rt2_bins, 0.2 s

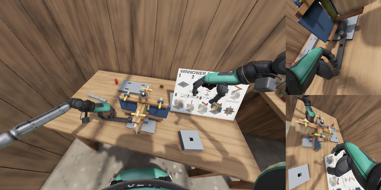R 381 -281 291, 0 1 -100, 76 64 0, 50, tips 15 14 124, 24 79 125, 6 79 125, -10 40 66, -22 39 59. L 463 202 35, 0 0 -100, -48 88 0, 30, tips 15 -24 124, 24 -69 125, 6 -69 126, -10 -40 66, -22 -39 60. Base. Head -3 41. Camera 123 -5 591, 68 -4 -73, -6 -100 1

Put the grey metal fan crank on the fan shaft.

0 128 128 128 128 128 128 123 128 128 128 128 128 128 128 128 128 128 128 128 128 128 128 128 128 128 128 128 128 183 128 126 128 128 130 128 128 130 128 128 128 128 128 128 128 128 128 128 128 128
